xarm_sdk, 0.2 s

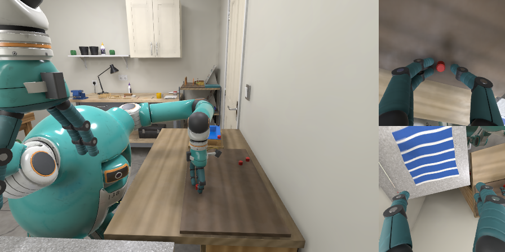R 300 -366 311, 0 0 -100, 0 100 0, 126, tips 0 -75 146, 12 74 147, -12 74 147. L 427 56 30, 0 0 -100, 44 -90 0, 32, tips 0 26 146, 12 -24 147, -12 -24 147. Base. Camera 557 -568 454, -24 92 -30, 97 25 0
right.set_servo_cartesian([299.9, -366.3, 310.5, 180.0, 0.1, -180.0])
right.set_gripper_position(850)
right.move_thumb(0.0, -74.9, 145.6)
right.move_index(11.5, 73.6, 146.7)
right.move_middle(-11.5, 73.6, 146.7)
left.set_servo_cartesian([427.3, 55.8, 30.2, 180.0, 0.0, 26.4])
left.set_gripper_position(217)
left.move_thumb(0.0, 25.6, 145.8)
left.move_index(11.5, -23.5, 146.8)
left.move_middle(-11.5, -23.8, 146.6)
base.move(0.0, 0.0, 0.0)

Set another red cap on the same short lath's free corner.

right.set_servo_cartesian([299.9, -366.1, 310.6, 180.0, 0.1, -180.0])
left.set_servo_cartesian([427.3, 55.8, 28.3, 179.9, 0.0, 26.4])
left.set_gripper_position(219)
left.move_thumb(0.0, 25.3, 145.7)
left.move_index(11.5, -23.6, 146.8)
left.move_middle(-11.5, -24.4, 146.5)
